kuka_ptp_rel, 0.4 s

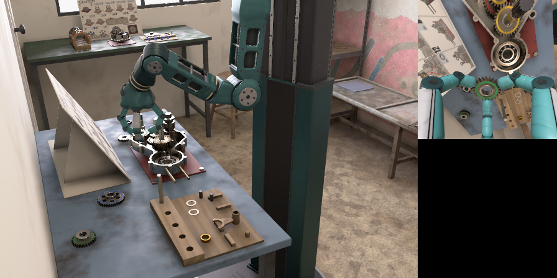R joints 25 -2 127 -28 -94 -143, 334 -176 942, 0 0 -100, -31 95 0, 43, tips 0 -31 137, 25 14 136, -26 15 136. Torso joints 761. Base. Camera 933 766 1451, -61 -67 -43, -73 68 -3

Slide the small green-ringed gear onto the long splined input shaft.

PTP_REL {A1 18.36, A2 -3.90, A3 8.97, A4 9.27, A5 0.47, A6 -14.28}
GRIP(28.5)
SET_index({index_x 1.0, index_y 0.0, index_z 0.2})
SET_middle({middle_x 0.0, middle_y 0.0, middle_z 0.9})
